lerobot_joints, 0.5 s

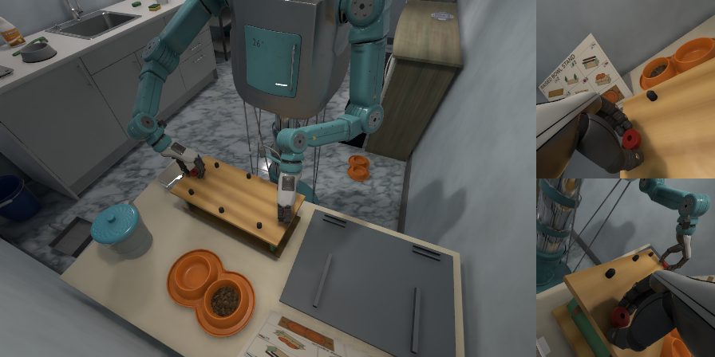R joints 54 27 -72 62 99 -68 -88, 444 -131 145, 0 0 -100, -32 95 0, 34, tips 15 22 124, 21 72 126, 4 71 126. L joints 5 17 -24 107 -13 -80 56, 424 229 147, 1 -1 -100, -88 -47 0, 34, tips 15 -22 124, 21 -71 125, 4 -71 125. Torso joints 459. Base. Camera 789 424 787, -54 -37 -76, -53 85 -3
{"right_j1.pos": 53.7, "right_j2.pos": 26.8, "right_j3.pos": -71.9, "right_j4.pos": 61.8, "right_j5.pos": 99.2, "right_j6.pos": -67.7, "right_j7.pos": -88.2, "right_grip.pos": 36, "right_thumb_x.pos": 14.9, "right_thumb_y.pos": 22.3, "right_thumb_z.pos": 124.4, "right_index_x.pos": 21.3, "right_index_y.pos": 71.7, "right_index_z.pos": 125.7, "right_middle_x.pos": 3.9, "right_middle_y.pos": 71.1, "right_middle_z.pos": 125.6, "left_j1.pos": 5.1, "left_j2.pos": 17.2, "left_j3.pos": -24.4, "left_j4.pos": 107.1, "left_j5.pos": -13.1, "left_j6.pos": -80.4, "left_j7.pos": 55.9, "left_grip.pos": 36, "left_thumb_x.pos": 15.1, "left_thumb_y.pos": -22.1, "left_thumb_z.pos": 124.2, "left_index_x.pos": 21.0, "left_index_y.pos": -71.4, "left_index_z.pos": 125.0, "left_middle_x.pos": 3.8, "left_middle_y.pos": -71.3, "left_middle_z.pos": 125.2, "t1.pos": 459.4, "forward.pos": 0.0, "left.pos": 0.0, "turn_left.pos": 0.0}

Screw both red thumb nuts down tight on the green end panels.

{"right_j1.pos": 58.5, "right_j2.pos": 17.5, "right_j3.pos": -74.8, "right_j4.pos": 46.7, "right_j5.pos": 100.0, "right_j6.pos": -81.5, "right_j7.pos": -110.2, "right_grip.pos": 36, "right_thumb_x.pos": 14.5, "right_thumb_y.pos": 21.5, "right_thumb_z.pos": 124.4, "right_index_x.pos": 21.7, "right_index_y.pos": 71.5, "right_index_z.pos": 125.7, "right_middle_x.pos": 3.9, "right_middle_y.pos": 71.2, "right_middle_z.pos": 125.6, "left_j1.pos": 10.4, "left_j2.pos": 12.0, "left_j3.pos": -27.9, "left_j4.pos": 100.9, "left_j5.pos": -21.8, "left_j6.pos": -94.2, "left_j7.pos": 75.1, "left_grip.pos": 36, "left_thumb_x.pos": 15.2, "left_thumb_y.pos": -21.3, "left_thumb_z.pos": 124.3, "left_index_x.pos": 21.5, "left_index_y.pos": -71.4, "left_index_z.pos": 125.1, "left_middle_x.pos": 3.8, "left_middle_y.pos": -71.5, "left_middle_z.pos": 125.2, "t1.pos": 459.9, "forward.pos": 0.0, "left.pos": 0.0, "turn_left.pos": 0.0}
